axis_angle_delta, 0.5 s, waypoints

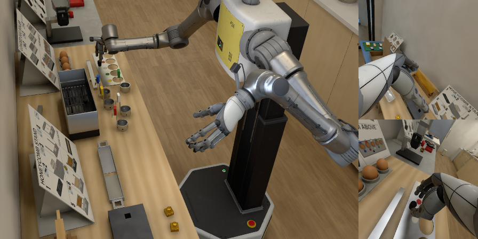R 549 -642 60, 17 -1 -98, -4 -100 0, 38, tips 14 23 134, 26 77 135, 7 78 135, -11 44 71. L 427 477 495, 74 -36 -56, -41 -91 5, 104, tips 9 10 133, 25 -112 135, 6 -113 135, -11 -113 131. Base. Camera 770 1286 1267, -26 -71 -65, -95 30 6

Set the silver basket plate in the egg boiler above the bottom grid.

right position: 0.1 0.0 -1.2; gripper: 2.7; thumb: 0.1 0.5 0.0; index: 0.0 -0.4 0.0; middle: 0.0 -0.6 0.0; ring: 0.0 0.0 0.0
left position: 0.0 0.0 0.0
